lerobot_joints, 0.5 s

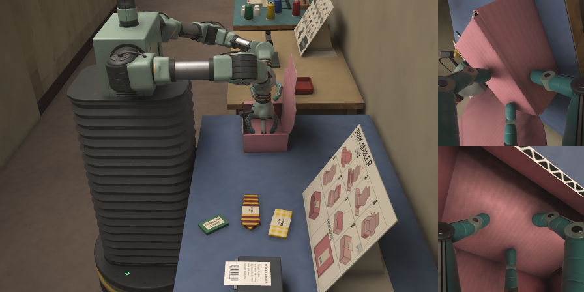R joints 93 2 -122 84 -102 69 149, 479 33 15, 0 1 -100, -3 100 1, 68, tips 0 -42 144, 36 21 144, -36 21 144. L joints 55 53 -67 91 -78 68 90, 495 166 88, 2 -82 -58, -2 58 -82, 63, tips 0 39 140, 34 -20 141, -35 -21 141. Torso joints 346. Base. Camera 433 -1546 980, -7 84 -54, 100 6 -4
{"right_j1.pos": 92.8, "right_j2.pos": 1.5, "right_j3.pos": -121.6, "right_j4.pos": 84.2, "right_j5.pos": -102.2, "right_j6.pos": 68.7, "right_j7.pos": 149.5, "right_grip.pos": 48, "right_thumb_x.pos": 0.0, "right_thumb_y.pos": -42.0, "right_thumb_z.pos": 144.3, "right_index_x.pos": 36.2, "right_index_y.pos": 20.9, "right_index_z.pos": 144.2, "right_middle_x.pos": -36.2, "right_middle_y.pos": 20.9, "right_middle_z.pos": 144.3, "left_j1.pos": 55.5, "left_j2.pos": 52.9, "left_j3.pos": -67.1, "left_j4.pos": 90.6, "left_j5.pos": -77.7, "left_j6.pos": 68.2, "left_j7.pos": 89.6, "left_grip.pos": 45, "left_thumb_x.pos": 0.0, "left_thumb_y.pos": 38.8, "left_thumb_z.pos": 140.3, "left_index_x.pos": 34.3, "left_index_y.pos": -20.1, "left_index_z.pos": 141.1, "left_middle_x.pos": -34.6, "left_middle_y.pos": -20.7, "left_middle_z.pos": 141.0, "t1.pos": 345.8, "forward.pos": 0.0, "left.pos": 0.0, "turn_left.pos": 0.0}

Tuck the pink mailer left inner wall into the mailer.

{"right_j1.pos": 91.5, "right_j2.pos": 1.4, "right_j3.pos": -122.1, "right_j4.pos": 83.3, "right_j5.pos": -102.6, "right_j6.pos": 67.7, "right_j7.pos": 149.5, "right_grip.pos": 51, "right_thumb_x.pos": 0.0, "right_thumb_y.pos": -40.8, "right_thumb_z.pos": 144.9, "right_index_x.pos": 37.3, "right_index_y.pos": 25.0, "right_index_z.pos": 146.0, "right_middle_x.pos": -40.2, "right_middle_y.pos": 22.9, "right_middle_z.pos": 146.0, "left_j1.pos": 60.8, "left_j2.pos": 50.3, "left_j3.pos": -74.0, "left_j4.pos": 93.8, "left_j5.pos": -90.2, "left_j6.pos": 67.2, "left_j7.pos": 102.3, "left_grip.pos": 43, "left_thumb_x.pos": 0.0, "left_thumb_y.pos": 37.4, "left_thumb_z.pos": 140.6, "left_index_x.pos": 34.1, "left_index_y.pos": -18.8, "left_index_z.pos": 140.3, "left_middle_x.pos": -33.2, "left_middle_y.pos": -18.7, "left_middle_z.pos": 141.0, "t1.pos": 345.2, "forward.pos": 0.1, "left.pos": 0.0, "turn_left.pos": 0.0}
